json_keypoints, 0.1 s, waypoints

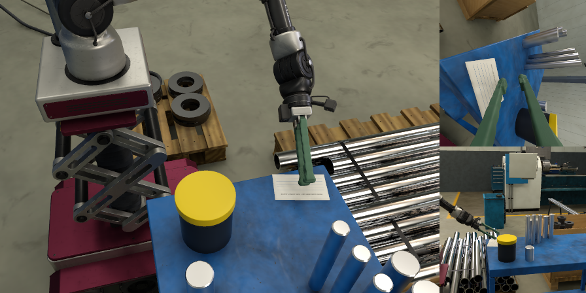R 461 -424 60, -15 -85 -50, -9 -49 87, 28. Camera 140 -887 727, 17 66 -73, 97 -25 0
{"arm": {"points": [478.0, -321.9, 120.6, 462.7, -412.4, 39.6, 458.5, -436.1, 81.2]}}

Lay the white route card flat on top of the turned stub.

{"arm": {"points": [478.2, -323.6, 95.1, 462.9, -414.1, 14.1, 458.6, -437.8, 55.6]}}
